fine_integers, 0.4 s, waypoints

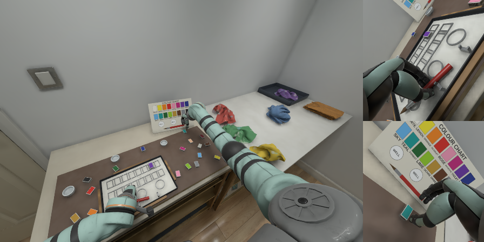R 654 -404 78, 0 0 -100, 99 -13 0, 37, tips 13 15 104, 18 64 105, 4 64 105. L 386 -4 36, 1 4 -100, -98 22 0, 11, tips 13 -26 105, 18 -50 105, 3 -50 105. Base. Camera 114 -45 627, 67 -41 -62, -49 -87 4
65387,-40441,7775,-23563,-20741,-13,3684,1293,1470,10449,1802,6392,10531,355,6435,10546,38568,-405,3579,-19386,24277,436,1140,1263,-2602,10472,1804,-4958,10536,322,-5045,10526,0,0,0

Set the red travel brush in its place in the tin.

65392,-40453,7763,-23564,-20742,-10,3652,1304,1463,10450,1805,6359,10534,368,6361,10516,38572,-431,3748,-19494,24195,456,0,1363,-4152,9888,1713,-3961,10149,318,-4503,10257,1,1,-3
